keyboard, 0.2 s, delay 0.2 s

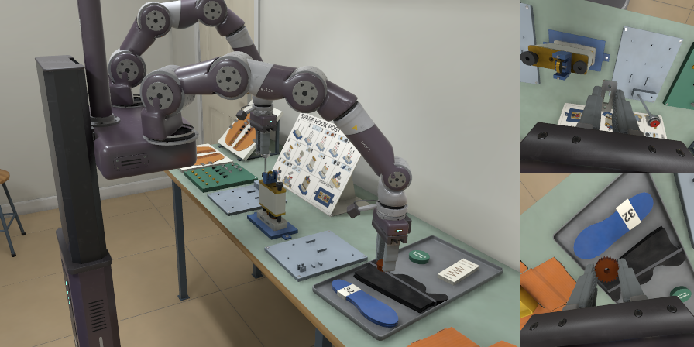R 302 609 998, 0 100 0, -14 -1 99, 34. L 11 506 1531, 0 100 1, -47 -1 88, 20. Base. Camera 742, 0 36 93, 100 -1 0

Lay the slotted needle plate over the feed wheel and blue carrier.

R> x34 L> d8 s27 x20
